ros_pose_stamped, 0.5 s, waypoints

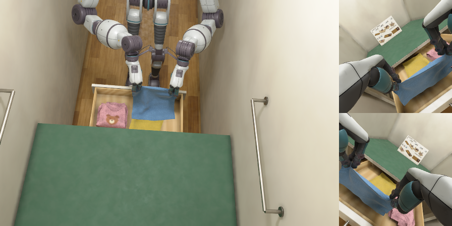R 590 -33 885, 9 2 -100, 99 11 9, 0, tips 21 41 153, 33 56 153, 6 57 153. L 593 167 883, 9 -2 -100, -99 11 -9, 0, tips 19 -52 154, 35 -65 156, 5 -65 155. Base. Camera 1506 -3 2385, -46 9 -88, -2 99 11
right_pose: {position: {x: 0.5901, y: -0.0332, z: 0.8853}, orientation: {x: 0.667, y: 0.743, z: 0.037, w: 0.028}}
right_gripper: {position: 0.0000}
right_thumb: {thumb_x: 0.0209, thumb_y: 0.0412, thumb_z: 0.1525}
right_index: {index_x: 0.0333, index_y: 0.0561, index_z: 0.1528}
right_middle: {middle_x: 0.0055, middle_y: 0.0568, middle_z: 0.1527}
left_pose: {position: {x: 0.5926, y: 0.1674, z: 0.8829}, orientation: {x: -0.666, y: 0.744, z: -0.035, w: 0.028}}
left_gripper: {position: 0.0000}
left_thumb: {thumb_x: 0.0192, thumb_y: -0.0522, thumb_z: 0.1538}
left_index: {index_x: 0.0346, index_y: -0.0655, index_z: 0.1557}
left_middle: {middle_x: 0.0052, middle_y: -0.0647, middle_z: 0.1552}
base: {forward: 0.0000, left: 0.0000, turn_left: 0.000}

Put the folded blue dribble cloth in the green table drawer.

right_pose: {position: {x: 0.5563, y: -0.0331, z: 0.8309}, orientation: {x: 0.668, y: 0.744, z: 0.007, w: 0.001}}
right_thumb: {thumb_x: 0.0243, thumb_y: 0.0640, thumb_z: 0.1442}
right_index: {index_x: 0.0288, index_y: 0.0450, index_z: 0.1479}
right_middle: {middle_x: 0.0067, middle_y: 0.0521, middle_z: 0.1502}
left_pose: {position: {x: 0.5584, y: 0.1685, z: 0.8291}, orientation: {x: -0.665, y: 0.747, z: -0.004, w: 0.001}}
left_thumb: {thumb_x: 0.0240, thumb_y: -0.0812, thumb_z: 0.1417}
left_index: {index_x: 0.0292, index_y: -0.0468, index_z: 0.1478}
left_middle: {middle_x: 0.0066, middle_y: -0.0540, middle_z: 0.1501}
base: {forward: 0.0001, left: 0.0000, turn_left: 0.000}
